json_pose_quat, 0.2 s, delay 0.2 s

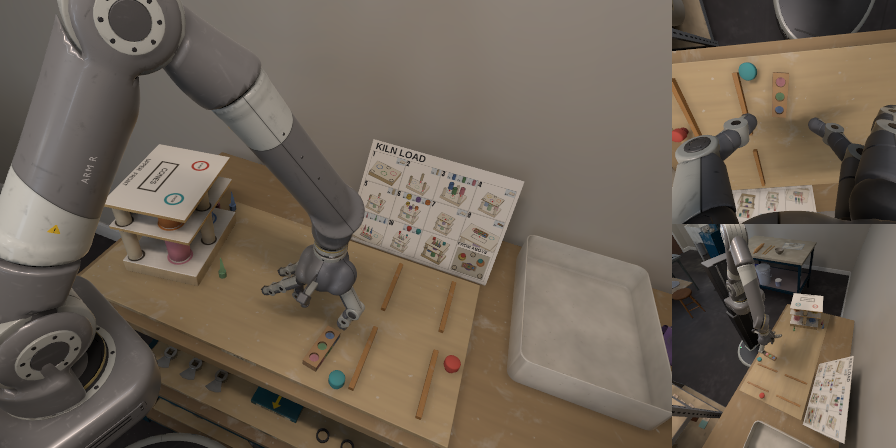R 478 -133 984, -1 1 -100, -19 98 1, 70, tips 0 -49 176, 30 122 160, 0 44 178, -30 123 159. Base. Camera 56 -460 1711, 59 44 -67, 66 -75 8
{"arm": {"position": [0.478, -0.133, 0.984], "rotation": [0.002, 0.095, -0.995, -0.006], "gripper": 0.070, "thumb": [0.000, -0.049, 0.176], "index": [0.030, 0.122, 0.160], "middle": [0.000, 0.044, 0.178], "ring": [-0.030, 0.123, 0.159]}, "base": [0.000, 0.000, 0.000]}

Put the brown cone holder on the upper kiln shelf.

{"arm": {"position": [0.480, -0.142, 0.911], "rotation": [-0.002, 0.092, -0.996, -0.001], "gripper": 0.072, "index": [0.030, 0.126, 0.156], "middle": [0.000, 0.046, 0.178], "ring": [-0.030, 0.126, 0.155]}}
